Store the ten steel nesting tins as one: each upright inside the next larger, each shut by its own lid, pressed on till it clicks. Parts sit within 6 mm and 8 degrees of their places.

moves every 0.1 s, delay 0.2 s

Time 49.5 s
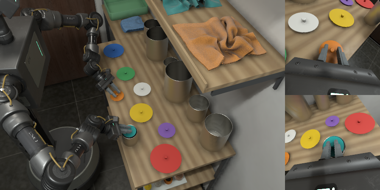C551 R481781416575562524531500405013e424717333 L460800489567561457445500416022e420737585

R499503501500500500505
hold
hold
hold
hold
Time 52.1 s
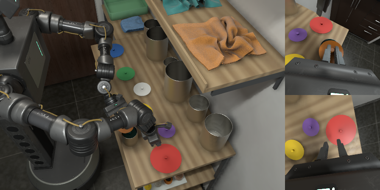C551 R516775396527596507525500403029e447693358 L477774418548561436420500440013e446714525

R507503496 L500505500
L499504500
hold
hold
hold
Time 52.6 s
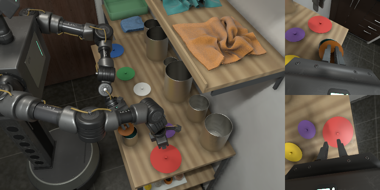C551 R521776394519598505524500403029e452693371 L477776417547560436419500441013e446716524

hold
hold
L507501497
L513502493
L512502493
L507502496
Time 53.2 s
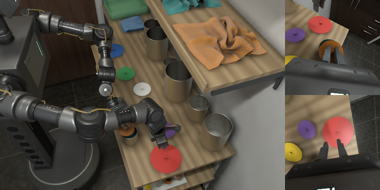C551 R521776394519598505524500403029e452693370 L478777416547560436419500441013e446716523

L502504499
L500507500501500500500
L500513500502500501500
L500518500503500502500
L500518501503500502500
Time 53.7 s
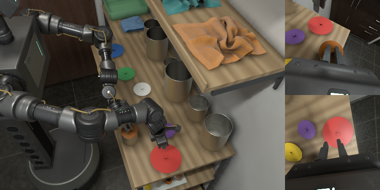C551 R521776394519598505524500403029e452693370 L481779415547561436419500441013e445717521

R501502499 L500520501
hold
L500519500
hold
hold
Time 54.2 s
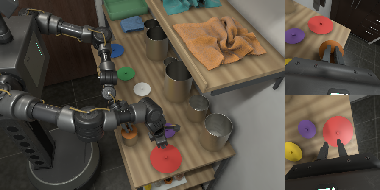C551 R520776394520598505524500403029e452693370 L481780414547560436419500441013e445719520

R504504506501501496500 L498501510502498502500
R505508514502503492500 L497485522500495501500
R507512523503504487500 L496473538500492500500
R508511531503505483500 L494465548499490499500
R508511535503506481500 L492469557500488499500
R508513534503507480500 L495475560500487500500e501482543
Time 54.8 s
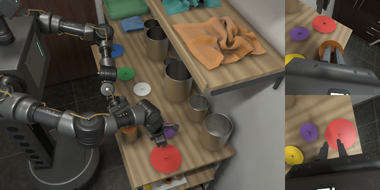C551 R523779398528596506521500402029e451696366 L480776421550561439423500436013e446716527

R509515533503507480500 L500481561500487500500e498483542
R510517532503506480500 L504484562500487500500e496485543
R510516534503506480500e503523513 L506485562500486500500e495485540
R509515533502506481500 L508486563500486500500e493484538
R507512530501505483500 L513485563500486499500e491483538
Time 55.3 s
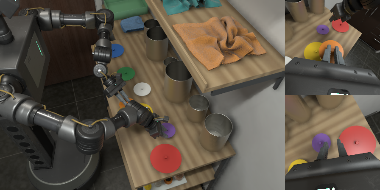C551 R527786415558581506510500401029e450706366 L479765450562561451438500422013e446708548

R506512524500504486500 L517487563500486499500e489484539
R505508517500503489500 L522486560500486500500e488484536
R503507512500502492500 L525486559500486500500e487485535
R501507506 L529486557500486500500e486487531
R500509502 L532487554500486499500e488488527
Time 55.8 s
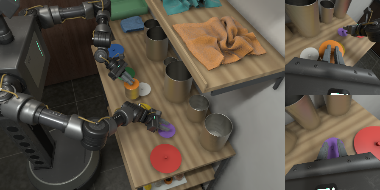C551 R530791428577564502502500400029e452715375 L485759480572561466457500410013e441701567

R500509500 L536487551500486499500
R500507499 L539487549500486500500
L542487546500487500500
R500501500 L545487544500487500500
L547488541500486499500
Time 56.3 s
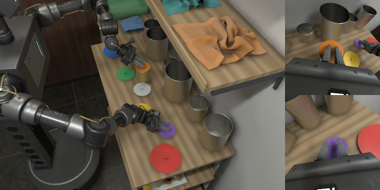C551 R531795430579561501501500400029e452718377 L501753506578561483479500402013e435695579

L549489538500486499500
L550492535500487499500
L551495532500487500500
L546500527500488500500
L538504520500490499500
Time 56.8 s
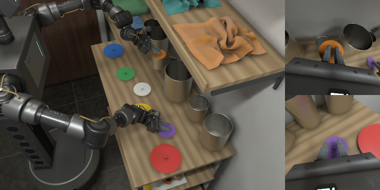C551 R531796430579561501501500400029e452719377 L525748526579561501501500400013e436694578

L527507513501493499500
L518506508501496499500
L509503503500498500500
hold
hold
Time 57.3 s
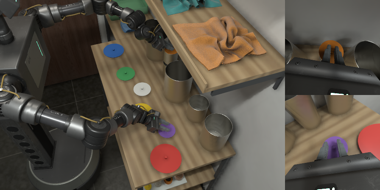C551 R531796430579561501501500400029e452719377 L542750536578561513516500401013e441696568

hold
hold
R499505499 L500505500501500500500
R499510499 L500511499e502503497
R499512499 L499517499e501505497
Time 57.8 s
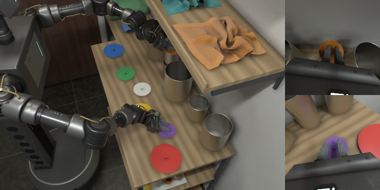C551 R531796430579561501501500400029e452719377 L543750536578561513517500401013e441696568

R500508500500500499471 L499520499e500509498
R500504500 L499528500
L499536500
L499542500
L500542500
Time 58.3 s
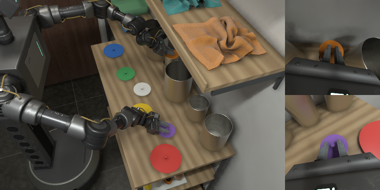C551 R531800429580560501501500400022e451721378 L543760536578561514517501401013e441700566

L500535500
R499498500 L499526500
R493491500500502500500 L499515500
R486482499500504500500 L499507499500500500510
R477472499501507500500 L499502500500500501505
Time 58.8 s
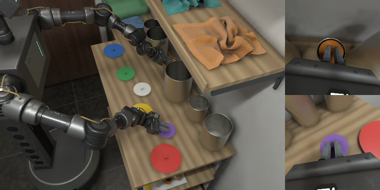C551 R531799429580560501501500400013e451721378 L543778536578561514517501401013e441711564

R471465498500509501500
R468463499500510501500 L499500500
R469464499499510500500
R476473499499509500500
R484481499499506500500
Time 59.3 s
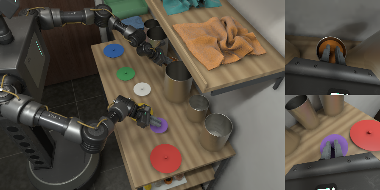C551 R518785429579561492489501401013e450719373 L543779536578561514517501401018e441712563

R490488499500504500500e503502513
R490490504e511477518
R490490502500503500500e518447527 L500498500
R490489500499504500500e518437533 L500487500
R492489496499505501500e513444529 L498476501500501499511
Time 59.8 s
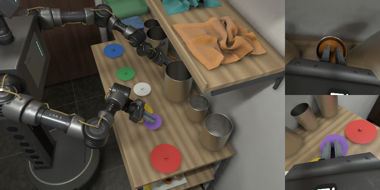C551 R511777430579560486482501402013e451721378 L543779536578562514517501401018e441712563

R494493496e505467518 L490473499500504499500
L479480498500508500500
L467487496500513500500
L458494496500517500500
L452501496499520500500
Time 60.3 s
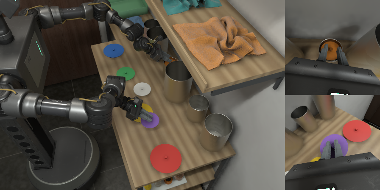C551 R508773428577561482478500403013e457700388 L538770536579561509510501401029e440707570

L452504496499520500500
L457507496499517500500e474500535
L464507495499515500500e478500527
L474507496500511500500e484501519
L482506498500508500500e488503513
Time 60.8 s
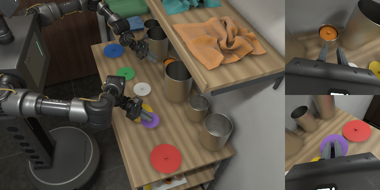C551 R508773429577561482478500403013e457700388 L516771534578561485481501402029e427704591

L490504499e494503506
Le497501503
hold
L500500499
hold
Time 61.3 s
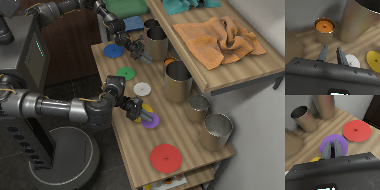C551 R508773428577561482478500403013e457700388 L510772533576561478472500404029e422705596

B500500503
B500500513
B500500528
R500499502 L499500502 B500500543
L499500504 B500500555
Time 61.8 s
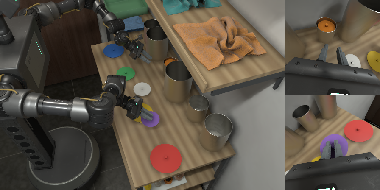C551 R509774432578561484480500402013e458700390 L508773536577561480474500403029e420705597

R499499503 B500500565
R499499502 B500500572
L499499500 B500500576
B500500577
R500500500 L499499500 B500500576
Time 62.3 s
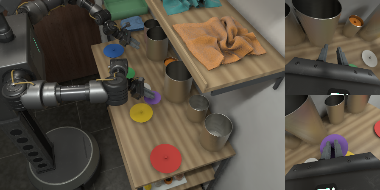C551 R512773470579561501502500400013e470700415 L489773572579561497496500400029e392705611

B500500570
B500500563
B500500551
R500500498 L501500498 B500500539
R501500498 B500500524
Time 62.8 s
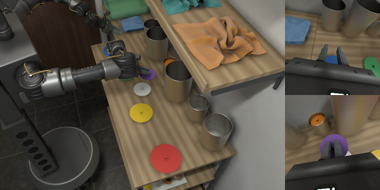C551 R505773513577561521527500404013e479700451 L457773606578561516521500402029e352705619

R501500497 L502500498
R502500497 L503499498
L502499498
hold
hold
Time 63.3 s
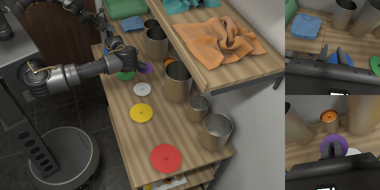C551 R502773522575561526532500405013e480700461 L449773612577561521526500404029e340705620

hold
hold
hold
R510494503500501500500e501491500
R521488507500503500500e501486500
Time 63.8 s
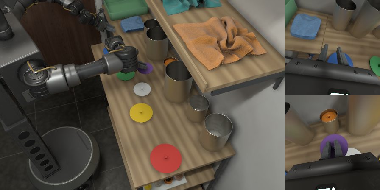C551 R502773522575561526532500405013e480700461 L449772612577561521526500404029e341705620

R536484513500505500500e501486500
R545487517500507500500e498492504
R553491519500508499500e496498510
R552495519501507499500e494501514
R546501517501506499500
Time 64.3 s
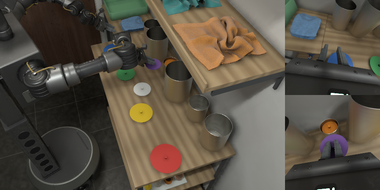C551 R517768527577561519525499403013e480696462 L449772612577561521526500404029e341705620

R538502514501505500500
R527504510500504500500
R518506506
R509507503500501499500
R503506501
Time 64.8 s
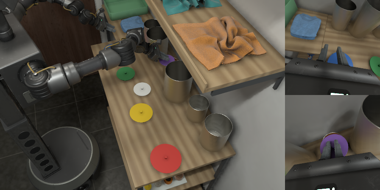C551 R537769534579561512515500401013e476699469 L449772612577561521526500404029e341705620

R500505500
R499504500
hold
hold
hold
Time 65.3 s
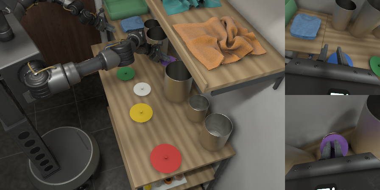C551 R538771535579560512515500401013e475701471 L449772612577561521526500404029e341705620

R508501501
R514502503
R514503503
R508503503
R503504501
R500506500500500501500
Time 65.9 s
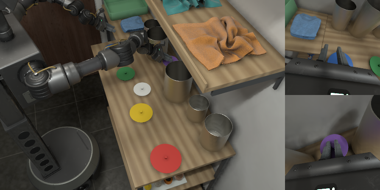C551 R542772536579560511514500401013e473703473 L449772612577561521526500404029e341705620

R499512500500500502500
R500518500499500503500
R500518500499500503500
R500521500499500504500
hold
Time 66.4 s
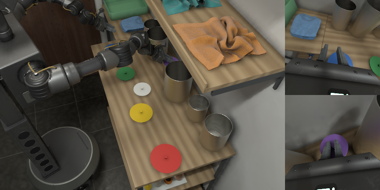C551 R543775536579561511514500401013e473705474 L449772612577560521526500404029e341705620

hold
hold
hold
R498497499499499502500
R496475498500500500500
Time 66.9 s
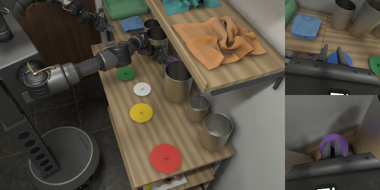C551 R543776536579561511514500401013e472706475 L448772612577560521526500404029e341706620

R494452496
R492435495
R487431495500500499500
R487433495e501458492
R487437494500499499500e500457489
